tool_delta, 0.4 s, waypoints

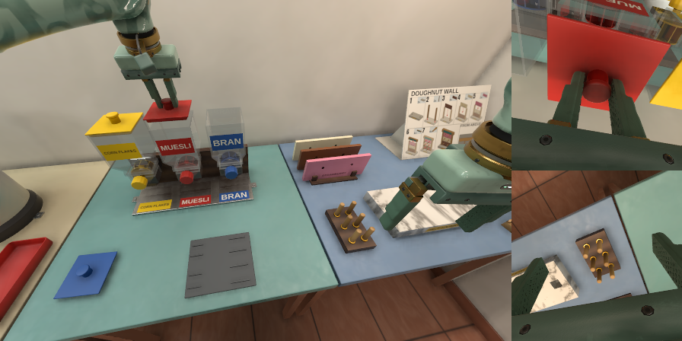R 264 246 149, 0 100 0, -100 0 3, 110. L -225 186 456, -5 97 24, -99 -1 -17, 27. Base. Camera 1308, 0 68 73, 100 0 0

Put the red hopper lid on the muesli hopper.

R500500500 L501501505500500501494 B500500500
